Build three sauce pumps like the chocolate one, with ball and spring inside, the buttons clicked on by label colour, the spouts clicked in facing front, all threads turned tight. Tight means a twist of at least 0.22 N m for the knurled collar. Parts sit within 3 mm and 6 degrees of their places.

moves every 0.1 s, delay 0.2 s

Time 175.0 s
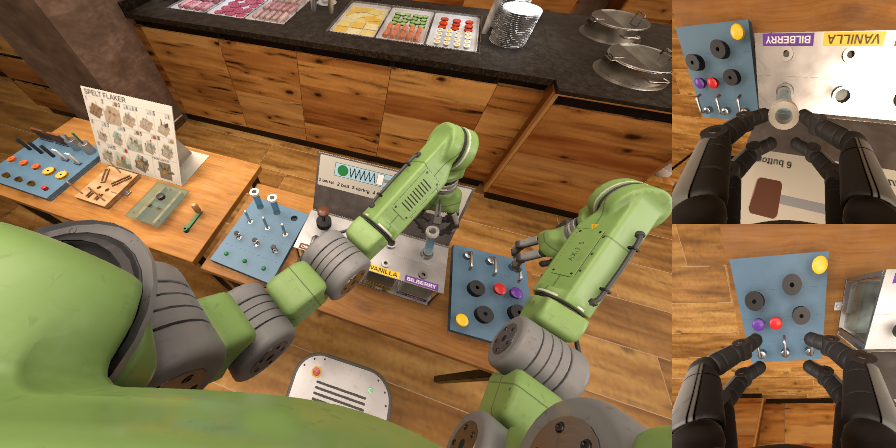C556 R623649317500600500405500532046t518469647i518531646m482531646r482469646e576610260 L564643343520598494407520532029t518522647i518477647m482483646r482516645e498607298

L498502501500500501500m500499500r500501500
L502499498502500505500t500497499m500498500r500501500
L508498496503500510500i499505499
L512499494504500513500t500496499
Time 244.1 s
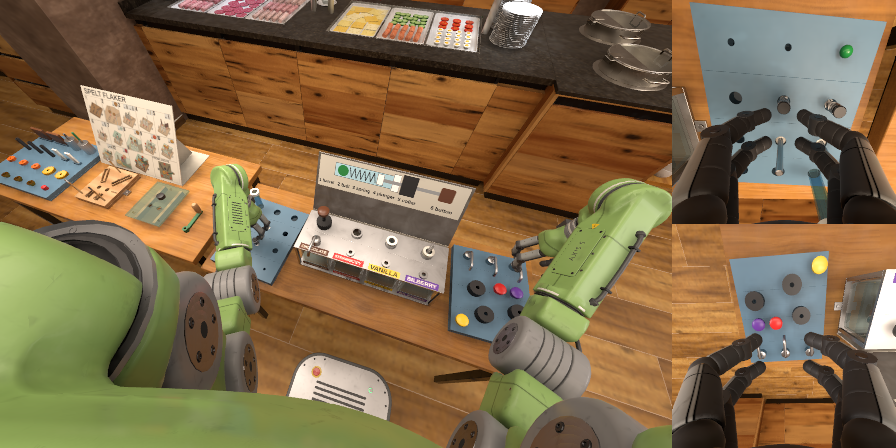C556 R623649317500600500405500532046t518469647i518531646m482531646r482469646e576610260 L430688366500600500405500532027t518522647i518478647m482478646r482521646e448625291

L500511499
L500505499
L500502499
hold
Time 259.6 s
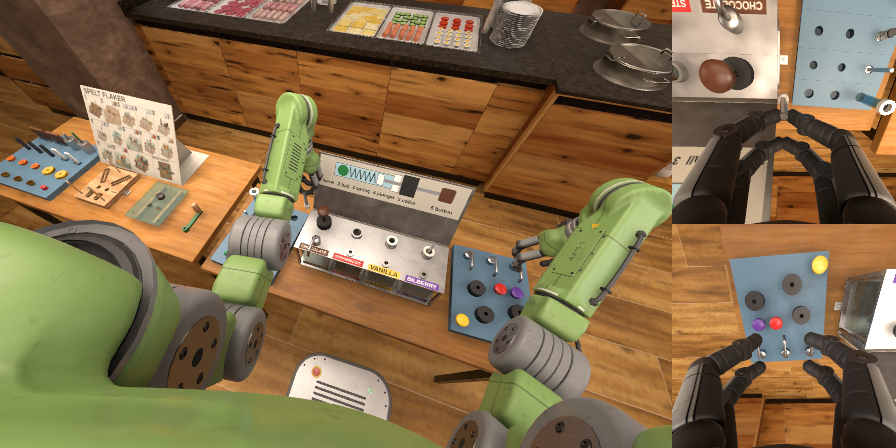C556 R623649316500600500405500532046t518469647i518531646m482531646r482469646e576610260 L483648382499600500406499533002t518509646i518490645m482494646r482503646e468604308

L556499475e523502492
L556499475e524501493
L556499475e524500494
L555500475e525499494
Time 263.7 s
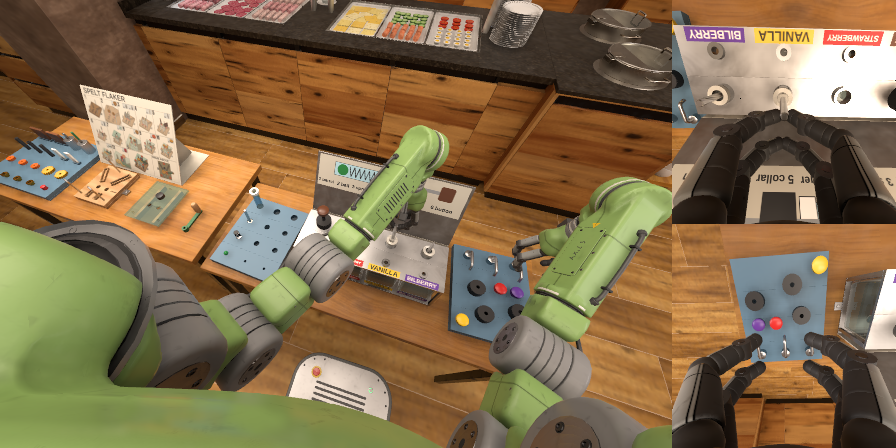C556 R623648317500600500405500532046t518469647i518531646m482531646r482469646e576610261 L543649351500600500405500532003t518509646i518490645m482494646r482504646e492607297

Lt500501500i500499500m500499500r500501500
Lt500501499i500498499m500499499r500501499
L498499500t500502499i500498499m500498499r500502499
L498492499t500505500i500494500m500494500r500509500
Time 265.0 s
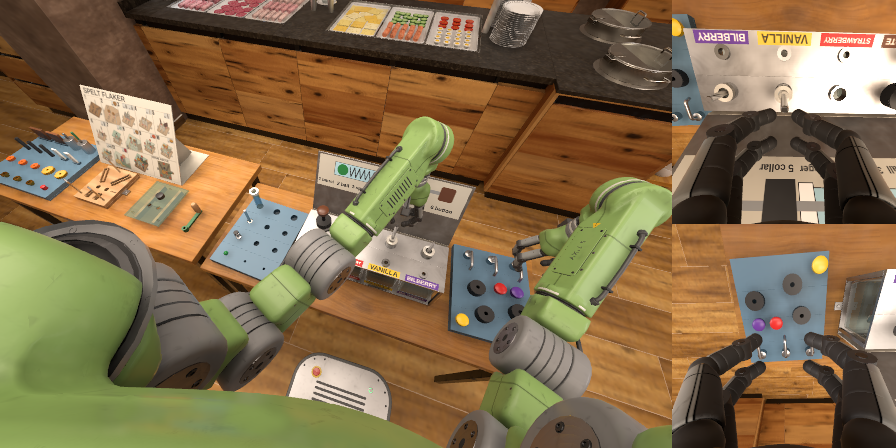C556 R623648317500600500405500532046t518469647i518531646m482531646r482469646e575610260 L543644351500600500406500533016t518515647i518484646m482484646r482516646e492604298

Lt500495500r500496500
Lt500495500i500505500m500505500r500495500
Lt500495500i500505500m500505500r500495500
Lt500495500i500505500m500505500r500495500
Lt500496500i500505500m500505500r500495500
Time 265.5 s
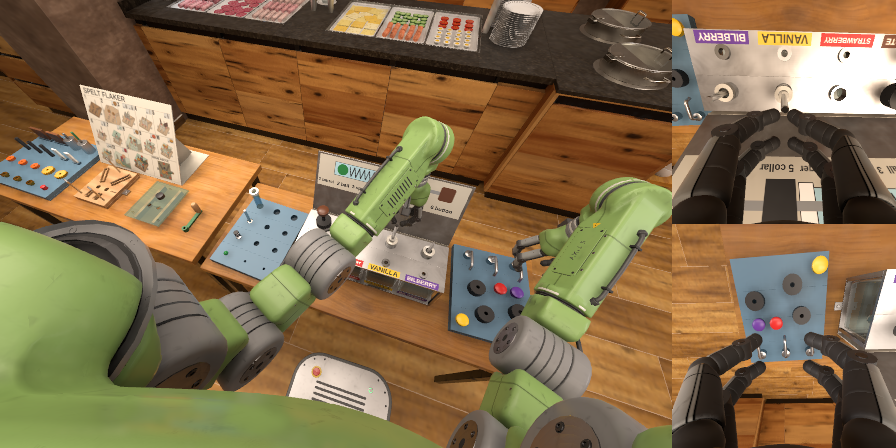C556 R623648317500600500405500532046t518469647i518531646m482531646r482469646e575610260 L543644351500600500406500533004t518509647i518489647m482489646r482511646e492604298

Li500505500m500504500r500495500
L498500499t500492496i500512495m500511495r500489495
L498503498t500488494i500517491m500517491r500483491
L497508497t500494498i500507497m500507497r500494497
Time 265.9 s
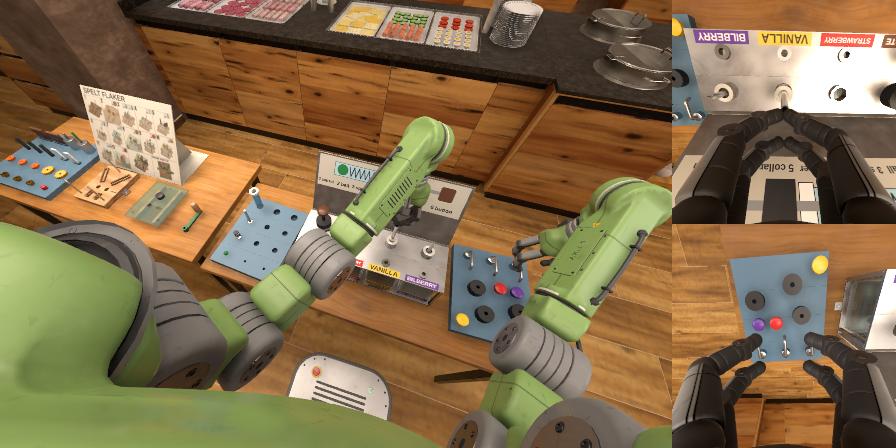C556 R623648317500600500405500532046t518469647i518531646m482531646r482469646e575610260 L543644351500600500406500533000t518506647i518493647m482493647r482507647e492604298

L498513497t500496499i500505498m500505498r500496498
L498519498t500485493i500521489m500521489r500480489
L498521500t500483491i500525486m500524486r500476487
L498520500t500488494i500519490m500517491r500483491
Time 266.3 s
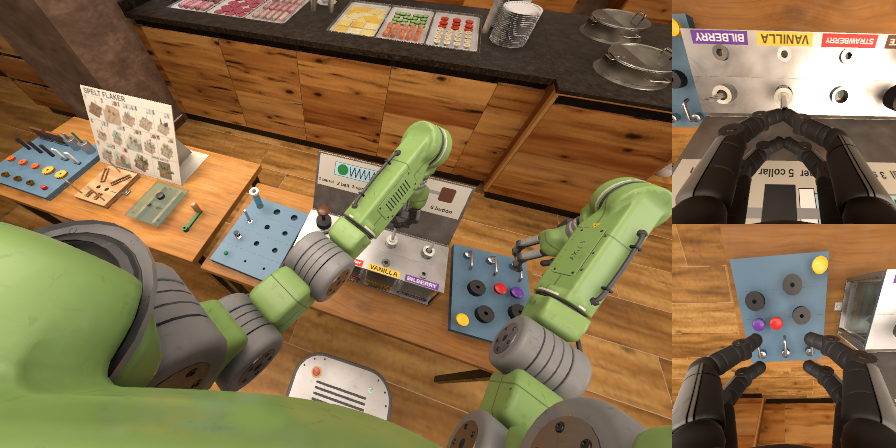C556 R623648317500600500405500532046t518469647i518531646m482531646r482469646e575610261 L543647351500600500406500533000t518504646i518493647m482494646r482506646e492607297

L498517500t500493497i500512494m500510495r500490495
L498515499t500495498i500510496m500508497r500492497
L498513498
L498511498
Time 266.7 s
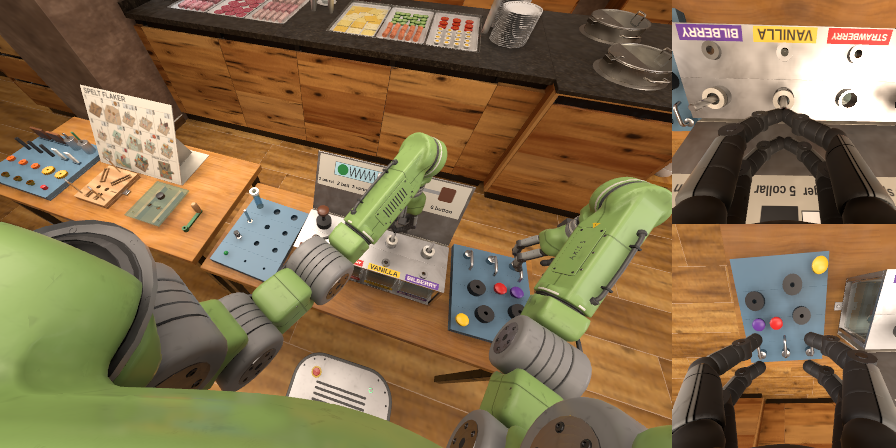C556 R623648317500600500405500532046t518469647i518531646m482531646r482469646e575610261 L543654351500600500406500533000t518503646i518492647m482495646r482506646e492610297

L497511498
hold
hold
L498499499i500511496m500508496r500492496
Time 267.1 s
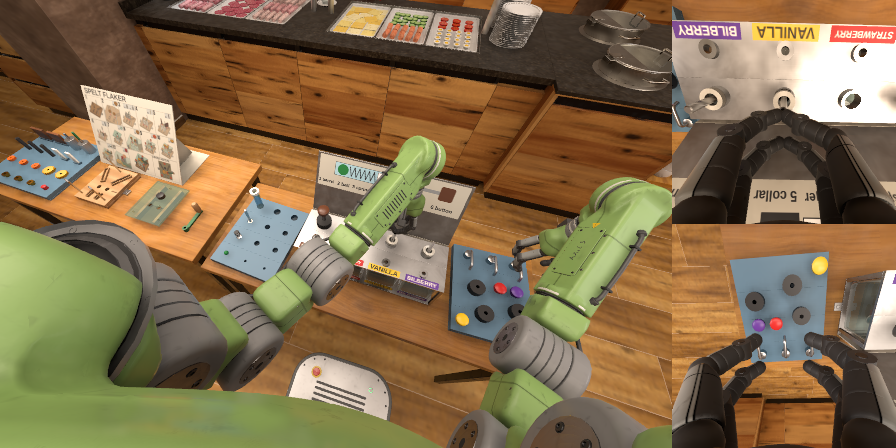C556 R623648317500600500405500532046t518469647i518531646m482531646r482469646e576610262 L544654352500600500406500533000t518503645i518491647m482495647r482506647e492611298

L497489501t500503500i500503498m500500498r500499498
L487486507501501500500t500516501i500489500m500486500r500513500
L473486512501502499500t500524500i500479500m500477500r500522500
L456491518500503500500t500522501i500479501m500478501r500522501
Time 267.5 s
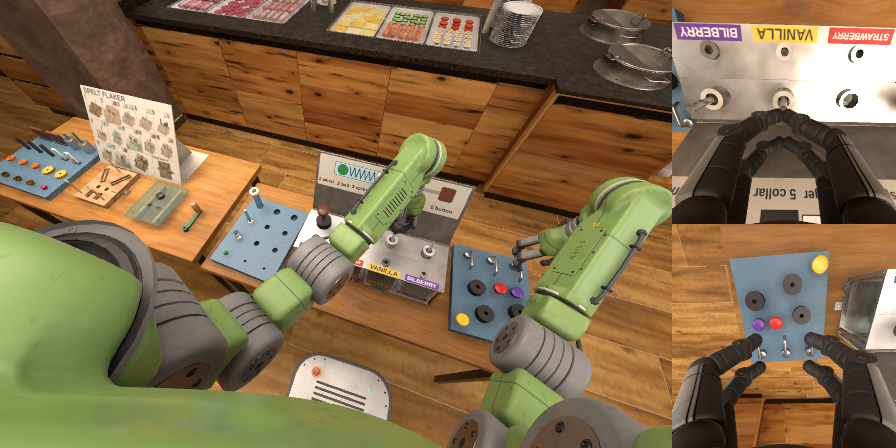C556 R623648317500600500405500532046t518469647i518531646m482531646r482469646e575610260 L542652352500600500406500533000t518506646i518492646m482494646r482507646e491609297

L444494525500505500500t500513500i500486500
Re501501501 L440497527500505500500e474493507
L440497528500505500500
L440497528500505501500
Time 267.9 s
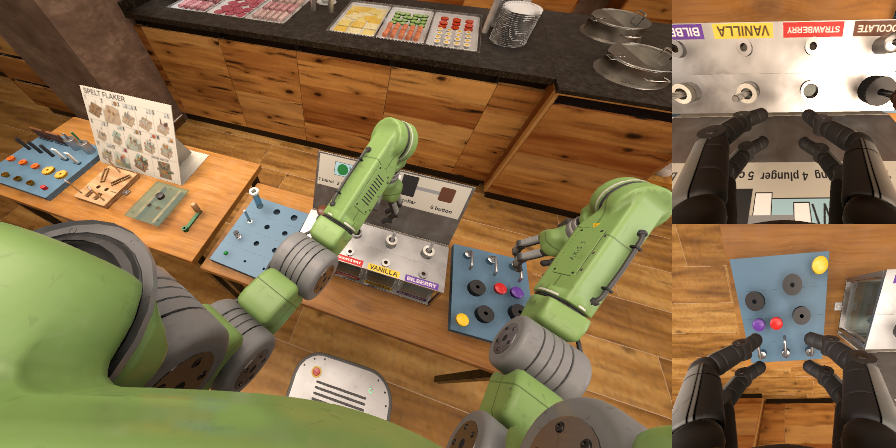C556 R623648317500600500405500532046t518469647i518531646m482531646r482469646e575610261 L523649361501600500408501538041t518529647i518472647m482472647r482529647e480607300

L440498527500505501500
L440497527501505501500
L440498528501505501500
L440502528500505501500
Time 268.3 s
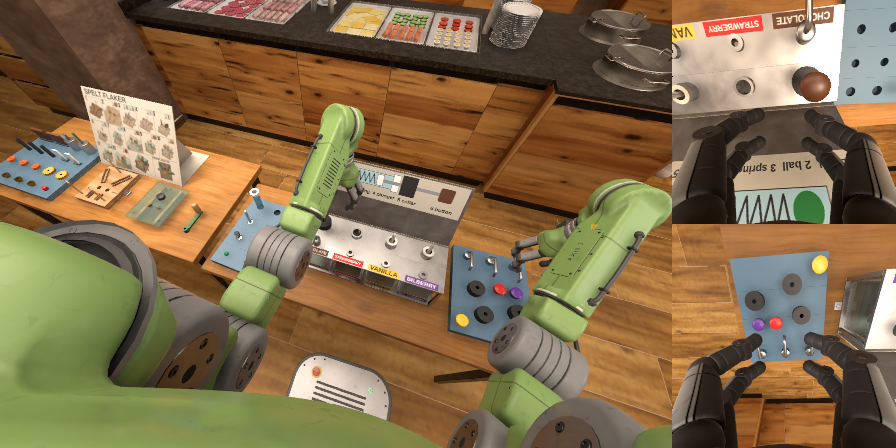C556 R623649317500600500405500532046t518469647i518531646m482531646r482469646e575611260 L497649374501600499411501545043t518530647i518470647m482470647r482530647e470606304

L440506527500504500500
L442512526501504500500
L443518526501505501500
L445522526501505501500
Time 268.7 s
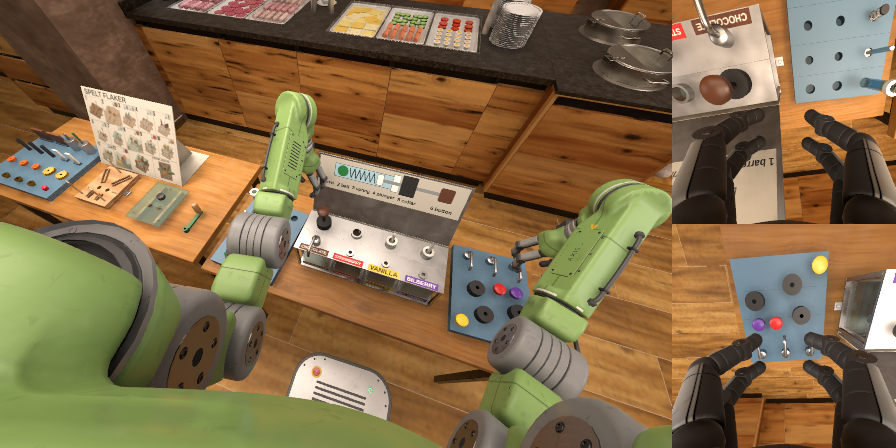C556 R623649316500600500405500532046t518469647i518531646m482531646r482469646e576611260 L471650386501600499414501552043t518530647i518470647m482470647r482530647e460604312

L446525525501505500500
L446526525501505500500
L448525524501504501500
L457520520502504501500
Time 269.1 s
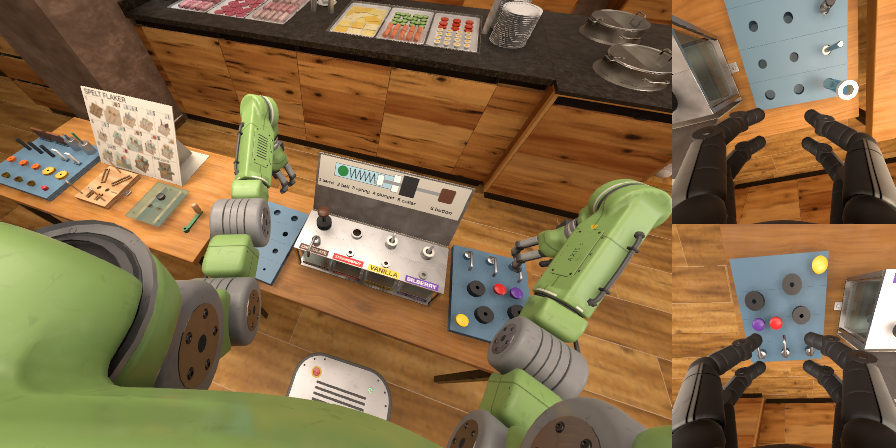C556 R623649316500600500405500532046t518469647i518531646m482531646r482469646e576611260 L446661398501600499419501558044t518530647i518470647m482470647r482530647e450602323

L468515515502503501500
L481509509
L491503504
L498500501501501500500
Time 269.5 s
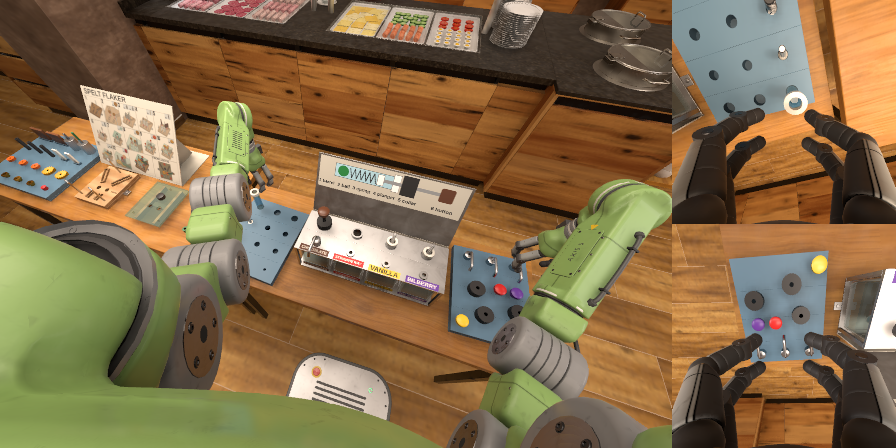C556 R623649316500600500405500532046t518469647i518531646m482531646r482469646e576611260 L429670406500600499422501563044t518530647i518470647m482470647r482530647e442596331

L501499499
hold
hold
hold
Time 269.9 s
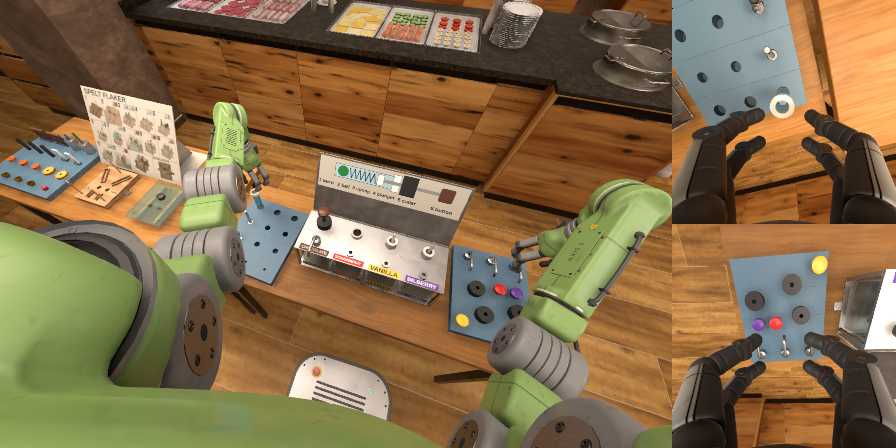C556 R623649316500600500405500532046t518469647i518531646m482531646r482469646e576611260 L427670407500600500423501563044t518530647i518470647m482470647r482530647e441596332

hold
L502499498
hold
hold
L501498498
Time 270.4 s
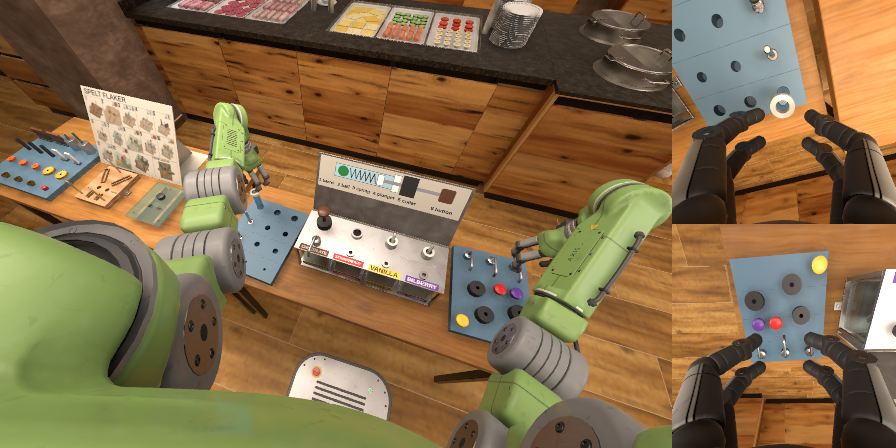C556 R623649316500600500405500532046t518469647i518531646m482531646r482469646e576611260 L428670407500600500423500563044t518530647i518470647m482470647r482530647e442596331

hold
hold
L500507498
L500514498
L500516498
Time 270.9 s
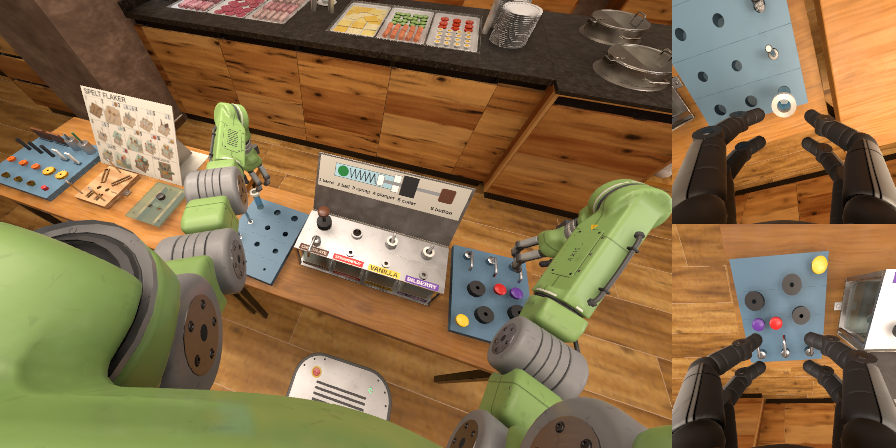C556 R623649316500600500405500532046t518469647i518531646m482531646r482469646e576611260 L428672407500600500423500563044t518530647i518470647m482470647r482530647e442596332

L500515499
L501511498
L501505498
L500501498
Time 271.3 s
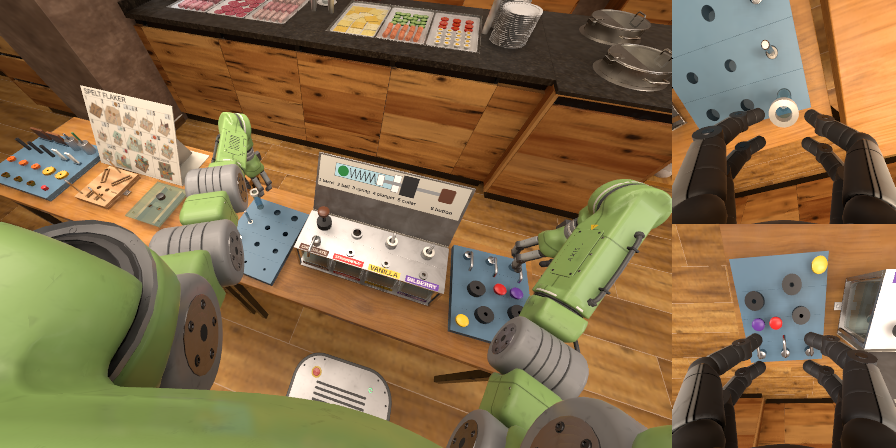C556 R623649316500600500405500532046t518469647i518531646m482531646r482469646e576611260 L428678407500600500422501563044t518530647i518470647m482470647r482530647e442596333

hold
hold
hold
hold
hold
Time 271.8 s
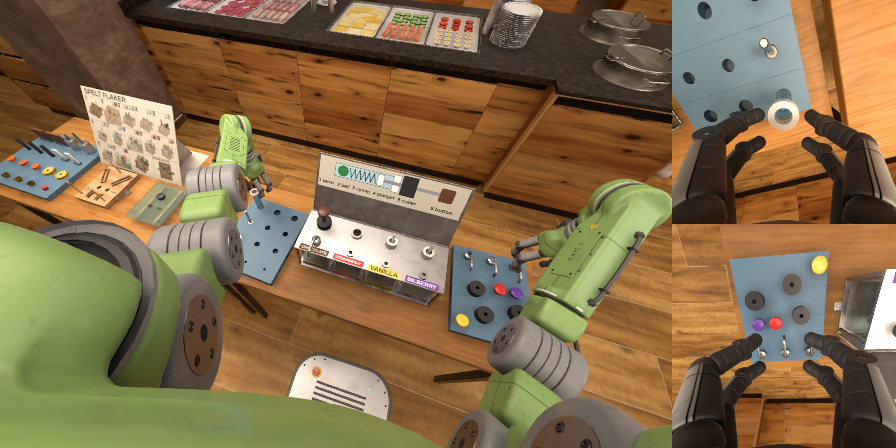C556 R623649316500600500405500532046t518469647i518531646m482531646r482469646e576611260 L428679407500600500422500563044t518530647i518470647m482470647r482530647e442596333

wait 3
L500498497500499500500t500494500i500505500m500505500r500495500
hold
Lt500494500i500505500m500505500r500495500
Lt500494500i500505500m500506500r500495500
Li500505500m500505500r500495500
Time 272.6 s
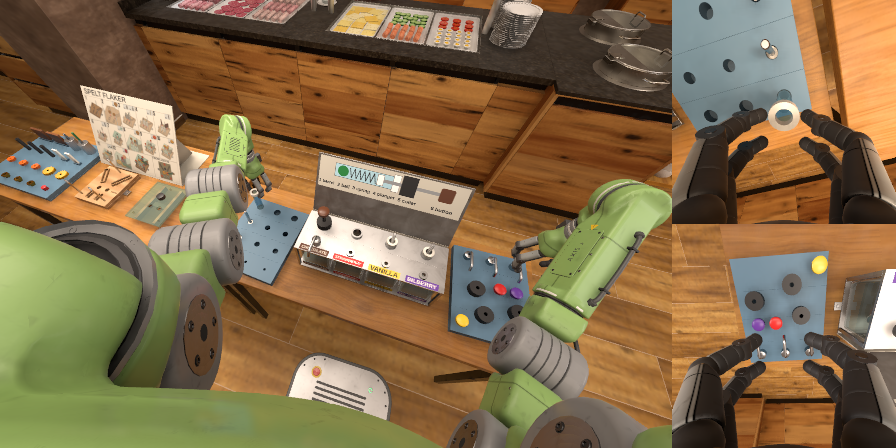C556 R623649316500600500405500532046t518469647i518531646m482531646r482469646e576611260 L428679407500600500422500563033t518524647i518475647m482475647r482526647e442597333

Lt500498499i500502499m500503499r500498499
L501499497t500494497i500510497m500508497r500492497
Lt500488496i500517494m500515495r500485495
Lt500486495i500520493m500517493r500482494
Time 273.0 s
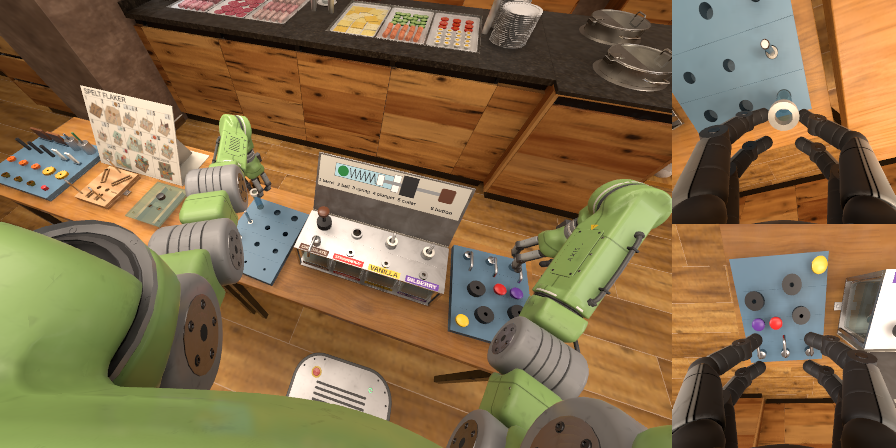C556 R623649316500600500405500532046t518469647i518531646m482531646r482469646e576611260 L428679407500600500422501562028t518521646i518477646m482480646r482521646e442597333

L500497498m500512495r500488495
L500488498t500486495i500521492m500507497r500493497
L502479497t500488496i500518494m500501500r500499500
L512472493500499500500t500489496i500516495m500499501r500501501
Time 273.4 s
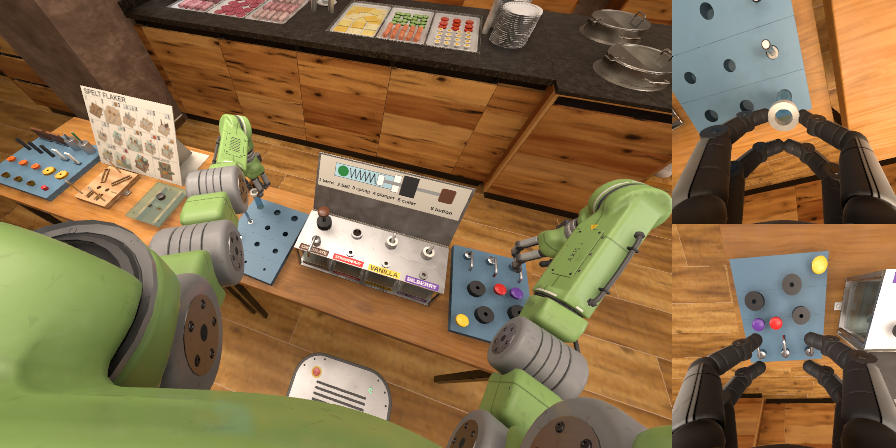C556 R623649316500600500405500532046t518469647i518531646m482531646r482469646e576611260 L428677407500600500422500562026t518520646i518478646m482494641r482507641e442597332

L524467487500498500500t500491497i500514496m500497502r500503502
L534463483500496501500t500492498i500512497m500496502r500504502
L541460481500495500500t500493498i500510497m500495502r500505502
L543458480499494500500t500494499i500509498m500495502r500505502
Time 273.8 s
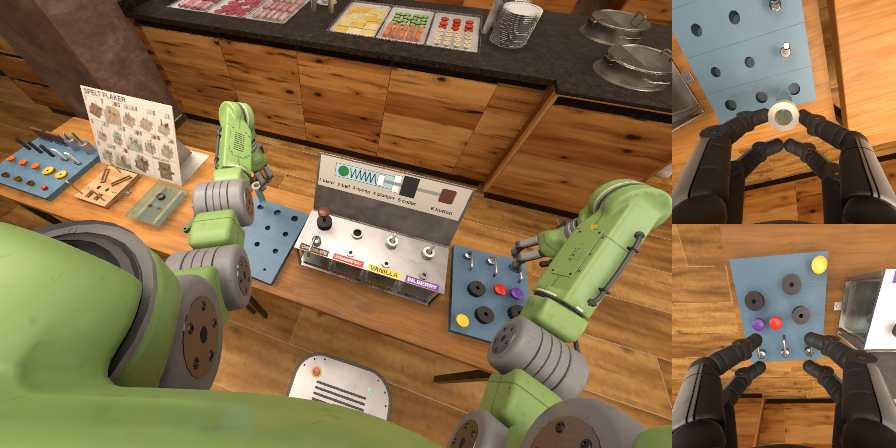C556 R623649316500600500405500532046t518469647i518531646m482531646r482469646e576611260 L437664403500600501420499560026t518521646i518478646m482491643r482509643e447601325

L543458479499494500500t500495499i500507499m500495502r500506502
L545459479499494499500t500496499i500506499m500495502
L546463479499494499500i500505499m500496501r500504501
L550475477498495500500t500497499m500496501r500503501
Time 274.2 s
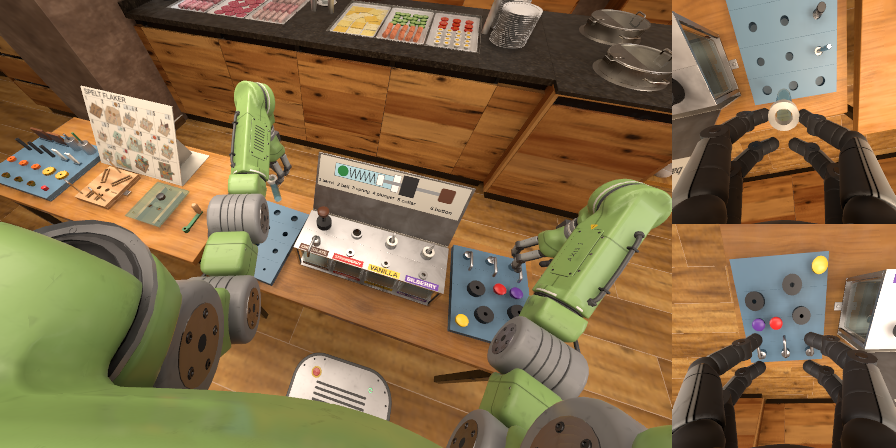C556 R623649316500600500405500532046t518469647i518531646m482531646r482469646e576611260 L456645394500600502415499553027t518521647i518477647m482486645r482515645e456600318

L555487475498495500500i500504499r500503501
L557495474499494500500
L557498473499494500500t500494498i500508497m500502499r500498499
L557500473499495499500t500493498i500510497m500505498r500495498
